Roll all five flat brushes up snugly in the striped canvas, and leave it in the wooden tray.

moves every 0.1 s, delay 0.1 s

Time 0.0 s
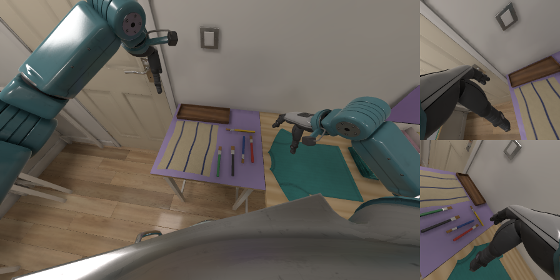C554 R567603327500600500477500597096t515488623i521606624m504606625e619584255 L458567361500600500523500403096t515512623i521394624m504394625e414548292

hold
B502503495
B507511483
B515521467
B522530452
B527537441
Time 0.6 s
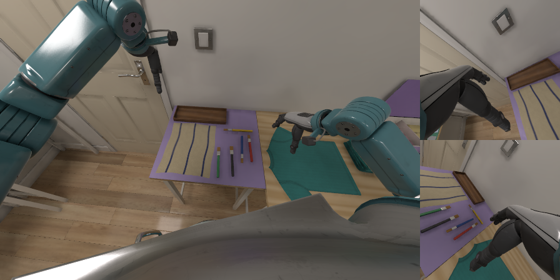C554 R567603328500600500477500597096t515488623i521606624m504606625e618584256 L458567361500600500523500403096t515512623i521394624m504394625e414548292

B530541434
B531542431
B530540434
B527536441
B522529452
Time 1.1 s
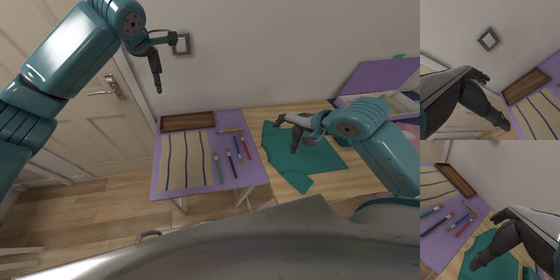C554 R567602327500600500478500597096t515488623i521606624m504606625e619584255 L458567361500600500523500403096t515512623i521394624m504394625e415548292

B515520466
B507510482
hold
hold
hold
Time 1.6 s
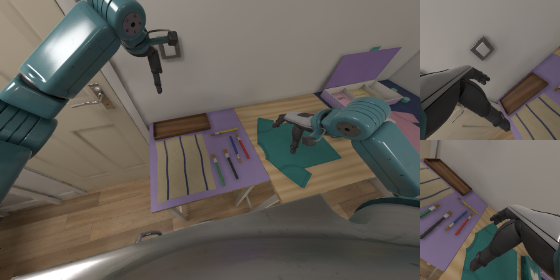C554 R567603327500600500478500597096t515488623i521606624m504606625e618584255 L458567361500600500523500403096t515512623i521394624m504394625e414548292

hold
hold
hold
R500501500500499500500 L500501499m500501500
R495504504500493500500t500506501i500494501m500494500 L496504497t500494501i500506501m500506500
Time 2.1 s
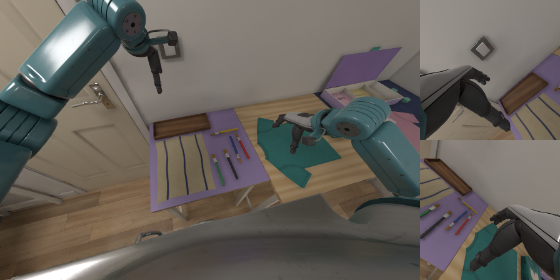C554 R567603328500600500477500597096t515488623i521606624m504606625e619584255 L458567361500600500523500403096t515512623i521394624m504394625e414548292

R490509509500485500500t500511501i500489501m500488500 L490510494t500489501i500511501m500512500
R485513513500477500500t500511501i500488501m500488500 L480519489t500489501i500512501m500512500
R482516516500472500500t500512500i500488500m500488500 L472528483t500487500i500512500m500512500
R481517517500470500500t500512500i500489500m500488500 L466535479t500488500i500511500m500512500
R481517518500470501500t500512500i500489500m500488500 L464538477t500488500i500511500m500512500
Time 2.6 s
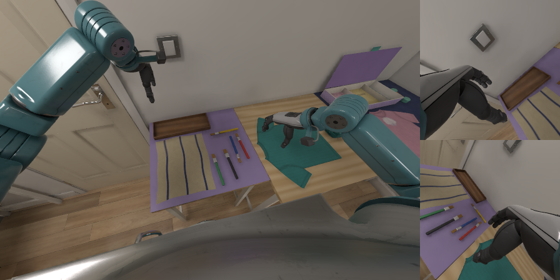C554 R560609334501600500441501580070t515504624i521588626m504590625e620580263 L447578355500600500523500403069t515495624i521412626m504411625e402557284

R480517518500470501500t500513500i500489500m500488500e491502528 L463538477500501500500t500488500i500511500m500512500
R480518518501470500500t500511500i500489500m500488500e484507530 L463538477t500496500i500502500m500501500
R479519518501469500500t500510500i500488500m500488500e479510531 L463537477t500487499i500507499m500503499
R479519519500469500500t500509500i500488500m500488500e474511533 L464537477t500499500i500503500m500503500
R478519520500470501500t500509500i500494500m500495500 L465536478t500496500i500505500m500503500
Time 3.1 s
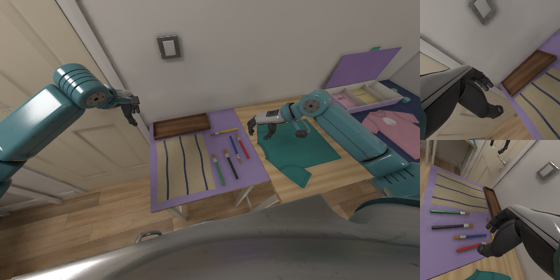C554 R549619344500600499407500538035t515520624i521571626m504571625e611583279 L428598343500600501522501402044t515481624i521423625m504420625e386567265

R477520520500470500500t500503500i500496500m500495500 L465536479t501487498i500511499m500507499
R477521521501469500500t500504500i500498500m500498500 L466534479t500499500i500501500m500501500
R477520521501470500500t500501499i500497499 L469531480t500503500i500497500e483499467
R481517517501476500500t500507498i500494498m500497499 L478523486
R487513512501482500500t500501500i500499500m500499500 L486515491
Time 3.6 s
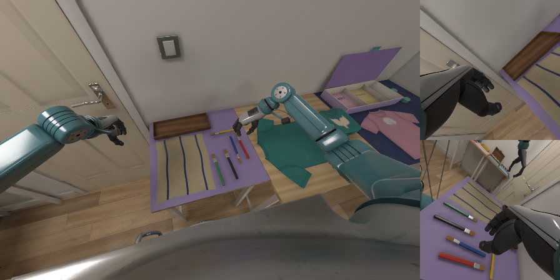C554 R539628353500600499400500491025t515526624i521566625m504567625e596586295 L413613333500600501522501402041t515480624i521425625m504423625e378569249

R494507507500490500500t500504500i500498500m500498500 L493507496
Rt501507499i500496499m500498499 L498502499500501500500
Rt500499500i500502500m500501500 L500500500
Rt500497501
hold
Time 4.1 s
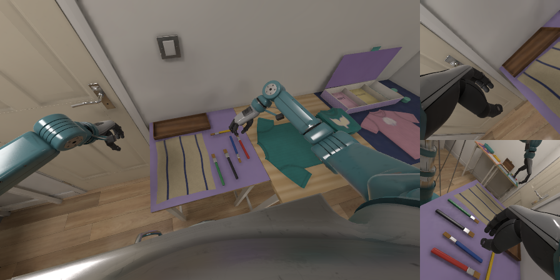C554 R536631356500600500402500478018t516531623i521563624m504565625e588585301 L410616332500600500521500402044t515482624i521423625m504423625e376568245

hold
R500501500
R500505500e499506499 L500505500e502509500
R500513500e499514500 L500512500e504522499
R500521500e499522500 L500521500499500500500e505533499
R500526500e499526500 L500526501e505536499
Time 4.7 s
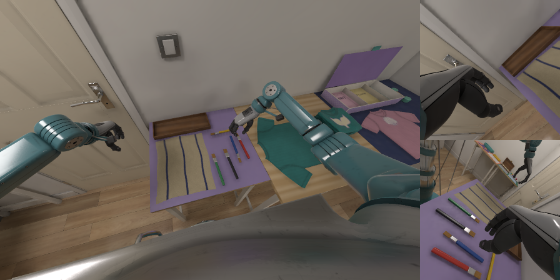C554 R536632355500600500402500479024t515527625i521566625m504566625e588587300 L411616331500600500521500402044t515482624i521423625m504423625e377573244

R500527500e499526500 L500528500e504535499
R500524500e500524501 L500524500e503531499
R499520500e501523501 L501520500e502528500
R500520500e502523501 L500520500e502528501
R500521500e502523502 L500521500e502529500
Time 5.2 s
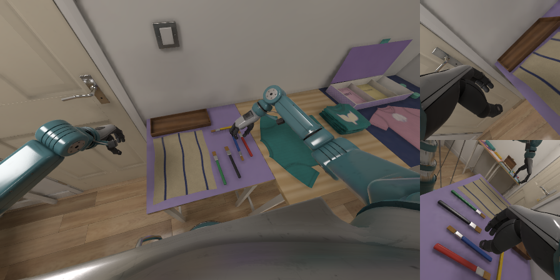C554 R537633352500600500402500479024t515527625i521566625m504566625e589589297 L411618328500600500521500402044t515482624i521423625m504423625e380578241

R500520500e502523502 L500520500e502529500
R500518500e503522502 L500519500e502529500
R501515500e504522502 L500515500e502528501
Re503515502 Le503522501
hold
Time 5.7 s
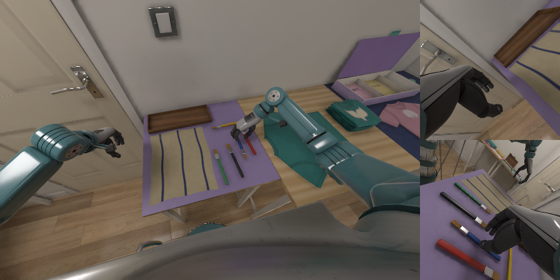C554 R538631348500600500402500479024t515527625i521566625m504566625e591589294 L412616324500600500521500402044t515482624i521423625m504423625e382581238

hold
hold
hold
hold
R499508500
